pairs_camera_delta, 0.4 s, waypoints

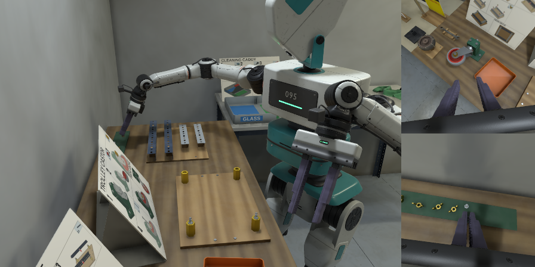R -361 -9 1633, -44 83 34, -9 -42 90, 6. L 220 167 743, -31 95 0, -77 -25 59, 43. Base. Camera 728, -2 -91 -41

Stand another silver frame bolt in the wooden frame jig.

R: position x=+65 y=+6 z=-54 rotation rx=-1.0 ry=-24.6 rz=-11.8 grip=-6 | L: position x=+0 y=+0 z=+0 | base forward=+0 left=+0 turn_left=+0.0
